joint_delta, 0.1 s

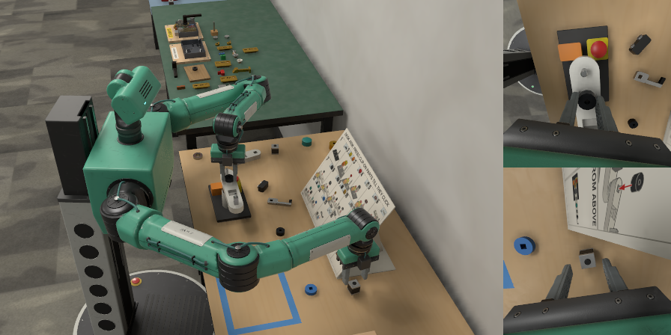R joints 97 34 -99 68 -83 87 -79, 736 -275 62, 1 0 -100, 93 38 1, 51. L joints 92 33 -74 137 104 -101 -165, 342 98 136, 0 1 -100, 100 -1 0, 28. Torso joints 493. Base. Camera 497 -1443 1325, -4 80 -60, 100 5 -1

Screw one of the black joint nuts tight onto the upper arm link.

R500500500499500500500500 L497500498501496501494472 B500500500
